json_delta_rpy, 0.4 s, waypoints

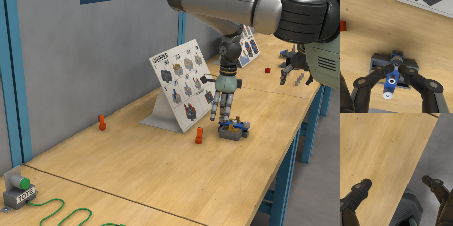R 502 -248 144, 35 -18 -92, -44 -90 0, 89, tips 0 -54 146, 23 103 129, 0 53 147, -23 102 129. L 473 129 79, 1 2 -100, 72 -70 -1, 5, tips 0 12 145, 23 -101 130, 0 -11 147, -23 -101 130. Base. Camera -632 969 619, 81 -45 -37, -47 -88 4

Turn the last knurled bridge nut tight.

{"right": {"position": {"x": -0.2, "y": -0.1, "z": 0.1}, "thumb": {"thumb_x": 0.0, "thumb_y": 0.3, "thumb_z": -0.1}, "index": {"index_x": 0.0, "index_y": -0.7, "index_z": -0.1}, "middle": {"middle_x": 0.0, "middle_y": 0.4, "middle_z": 0.0}, "ring": {"ring_x": 0.0, "ring_y": 0.2, "ring_z": 0.1}}, "left": {"position": {"x": -0.8, "y": -1.5, "z": -0.2}, "rotation": {"roll": -0.8, "pitch": -0.5, "yaw": 53.9}, "thumb": {"thumb_x": 0.0, "thumb_y": 0.3, "thumb_z": -0.2}, "index": {"index_x": 0.0, "index_y": -1.8, "index_z": -1.8}, "middle": {"middle_x": 0.0, "middle_y": -0.3, "middle_z": 0.7}, "ring": {"ring_x": 0.0, "ring_y": -1.8, "ring_z": -1.8}}, "base": {"forward": 0.0, "left": 0.1, "turn_left": 0.0}}
